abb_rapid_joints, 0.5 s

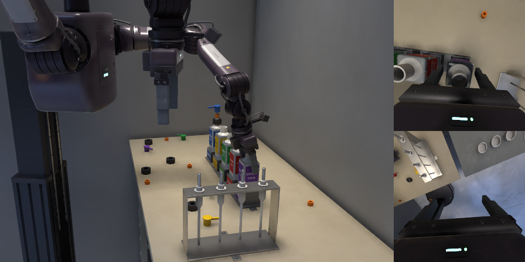R joints 5 136 3 115 -74 44 120, 376 -401 450, 0 0 -100, 0 -100 0, 110. L joints 92 15 -119 78 -61 -7 -6, 574 99 139, 24 9 -97, 35 -94 -1, 77. Torso joints 820. Base. Camera 489 -1134 634, -7 95 -29, 100 8 1
T_ROB_R: MoveAbsJ [4.6,135.6,2.6,114.7,-74.0,43.9,120.4], vmax, fine, tool0;
T_ROB_R: g_MoveTo 110.0;
T_ROB_L: MoveAbsJ [92.4,15.5,-118.8,77.9,-61.5,-6.8,-5.9], vmax, fine, tool0;
T_ROB_L: g_MoveTo 76.9;
Set_torso [819.8];
Set_base [0.0,0.0,0.0];

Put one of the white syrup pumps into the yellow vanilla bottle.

T_ROB_R: MoveAbsJ [4.7,135.6,2.5,114.7,-74.0,43.9,120.3], vmax, fine, tool0;
T_ROB_L: MoveAbsJ [98.0,17.3,-114.1,81.7,-68.8,-2.8,-1.8], vmax, fine, tool0;
Set_base [-0.1,0.1,0.0];
